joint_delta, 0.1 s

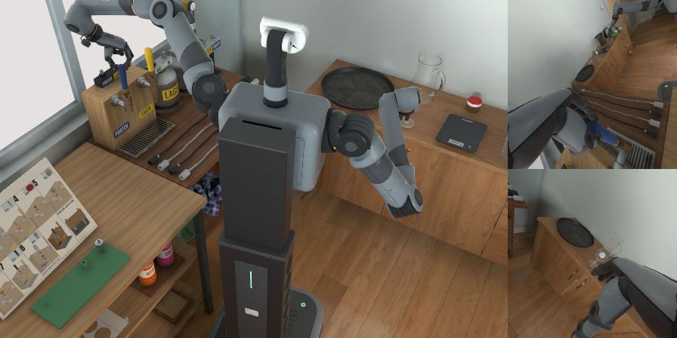R joints -1 37 -1 127 28 -83 22, 512 -324 211, 0 0 -100, 100 0 0, 96, tips 17 -13 122, 29 106 123, 6 107 125, -18 107 121. L joints 120 63 121 59 -113 -105 -132, 303 653 398, 0 0 -100, -68 74 0, 19, tips 17 -30 123, 25 -65 124, 6 -66 124, -14 -42 56. Torso joints 724. Base. Camera -1064 -322 1395, 69 24 -68, 32 -95 -1

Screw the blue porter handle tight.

R502500498500499499501500 L494501506495497499494486t502482495i499510497m500509497r500500500
